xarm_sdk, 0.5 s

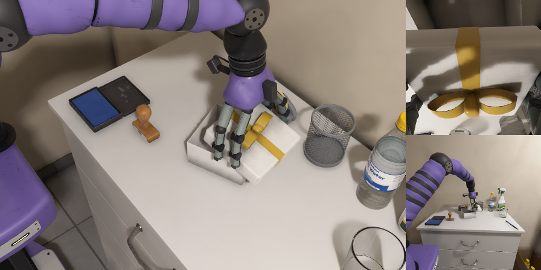R 364 513 97, 16 4 -99, -14 99 1, 126, tips 18 -76 145, 18 68 147, -18 68 148, -18 -71 146. Camera 747 87 739, -51 41 -75, 63 78 0
arm.set_servo_cartesian([364.3, 512.6, 97.5, 179.3, 9.6, -171.9])
arm.set_gripper_position(850)
arm.move_thumb(18.3, -75.7, 145.1)
arm.move_index(18.4, 68.5, 146.9)
arm.move_middle(-18.4, 68.0, 147.6)
arm.move_ring(-18.4, -71.2, 146.3)

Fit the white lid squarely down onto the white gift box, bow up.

arm.set_servo_cartesian([307.0, 509.3, 108.2, 185.7, 28.8, -156.9])
arm.set_gripper_position(765)
arm.move_thumb(18.4, -69.4, 147.4)
arm.move_index(18.4, 56.0, 149.8)
arm.move_middle(-18.4, 54.6, 150.7)
arm.move_ring(-18.4, -54.3, 150.2)
